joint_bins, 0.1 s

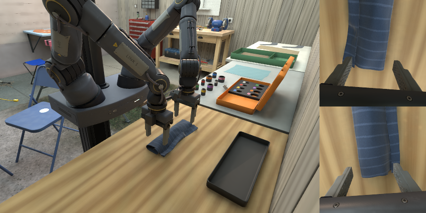R joints -3 46 16 107 -46 45 -37, 436 -91 852, 0 0 -100, 100 0 0, 72. L joints -4 45 14 107 -44 44 -39, 436 101 852, -1 0 -100, -100 0 1, 73. Torso joints 520. Base. Camera 801 -538 1293, -55 69 -47, 78 63 2

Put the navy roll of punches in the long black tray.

127 130 126 129 126 124 131 157 128 130 126 130 126 124 130 154 128 128 128 128
